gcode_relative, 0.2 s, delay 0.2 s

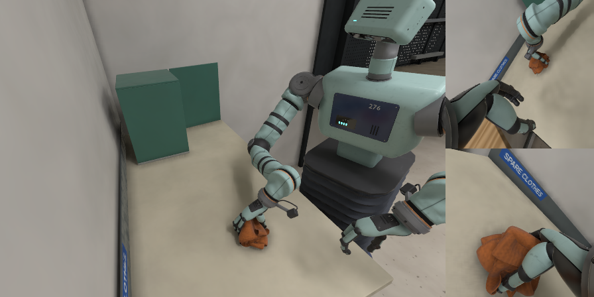R 527 -80 13, 0 -1 -100, 86 -51 0, 69, tips 13 -5 105, 17 76 106, 3 76 105. L 447 181 134, 4 -3 -100, -73 68 -5, 40, tips 13 -13 105, 18 -66 105, 3 -66 105. Base. Camera 864 229 590, -53 -68 -51, -77 63 -4

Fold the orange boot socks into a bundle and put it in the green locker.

T1 G91 G1 X0.0 Y0.0 Z0.0 A0.0 B0.0 C0.0 S59.8
T1 M100 (index) 0.0 -1.2 0.0
